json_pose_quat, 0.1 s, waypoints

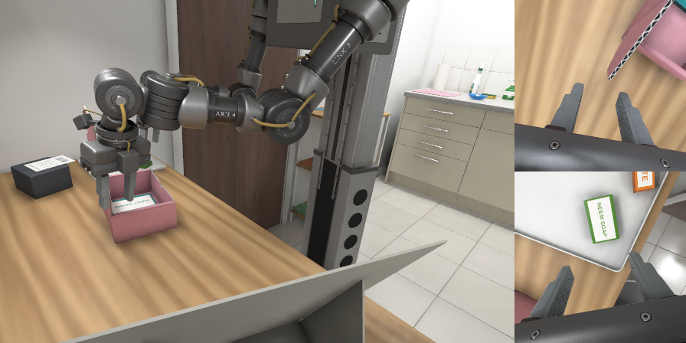R 489 -332 107, 13 -10 -99, -63 -78 0, 68. L 616 172 164, 12 -9 -99, -89 -46 -6, 40. Base. Camera 611 764 468, -42 -82 -40, -90 43 6
{"right": {"position": [0.489, -0.332, 0.107], "rotation": [0.028, 0.940, -0.331, 0.078], "gripper": 0.068}, "left": {"position": [0.616, 0.172, 0.164], "rotation": [0.010, 0.851, -0.520, 0.076], "gripper": 0.040}, "base": [0.000, 0.000, 0.000]}

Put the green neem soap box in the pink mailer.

{"right": {"position": [0.485, -0.346, 0.107], "rotation": [0.033, 0.936, -0.341, 0.081]}, "left": {"position": [0.616, 0.173, 0.164], "rotation": [0.006, 0.851, -0.519, 0.081]}}
